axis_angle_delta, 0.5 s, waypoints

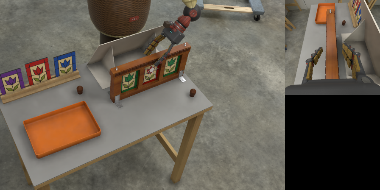R 624 -130 205, 3 -68 -73, -100 -4 0, 76. Base. Camera 1642 -870 1354, -54 38 -75, 48 87 9

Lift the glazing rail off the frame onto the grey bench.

position: 0.2 0.1 0.0; rotation: -0.55 0.64 0.53 0.2; gripper: 2.5
base: 0.0 0.0 0.0
